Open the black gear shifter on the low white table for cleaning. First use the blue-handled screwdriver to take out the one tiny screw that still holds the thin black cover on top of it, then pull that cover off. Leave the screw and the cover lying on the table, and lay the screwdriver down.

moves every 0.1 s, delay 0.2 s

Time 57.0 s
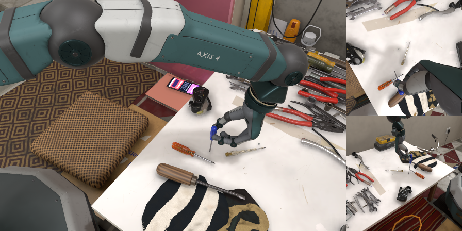C549 R526644360420559510556580479000t533545622i518560607m504549622e467562343

R498498499494521498500
R498499499494521498500
R498499499494521498500
R498499498494521499500
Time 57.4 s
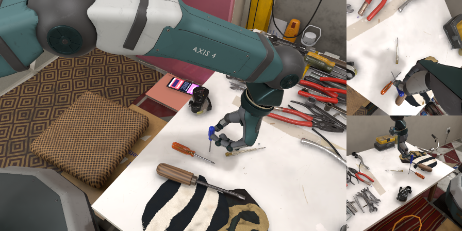C549 R525643359428563530546575453000t533545622i518560607m504549622e465556342

R498499499494520499500
R498499500496512499500
R499500501499504499500
hold
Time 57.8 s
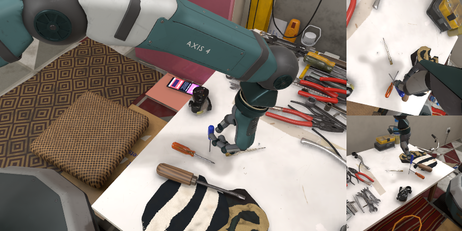C549 R525643359441568544531569435000t533545622i518560607m504549622e464551341

hold
R500500499500500500500
R501500498500500499500
R502499498500501498500
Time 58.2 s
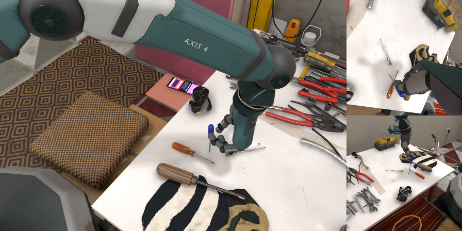C549 R525643359443569546529568433000t533545622i518560607m504549622e463550341

R502499498
R503499499500500499500
R503500500500500499500
R502500500500500498500
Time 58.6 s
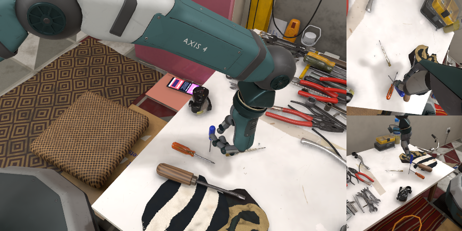C549 R526643358445570546529568433000t533545622i518560607m504549622e463549341

R502500501500500498500
R502499501500500498500
R502499502500499498500
R502499502500499498500
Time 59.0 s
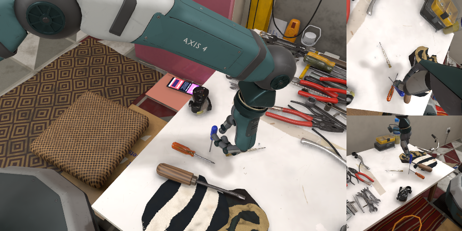C549 R527643358446571546531567433000t533545622i518560607m504549622e463549341

R502500502
R501500501500500499500
hold
hold
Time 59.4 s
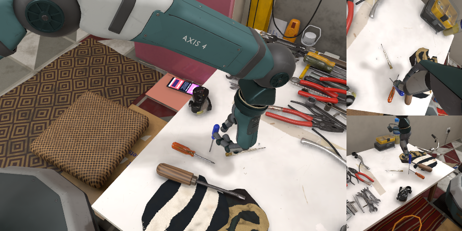C549 R528643359448572546533567433000t533545622i518560607m504549622e463548341

hold
Rt500498501
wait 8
R500501500
R500503501
R500503501
R501503501
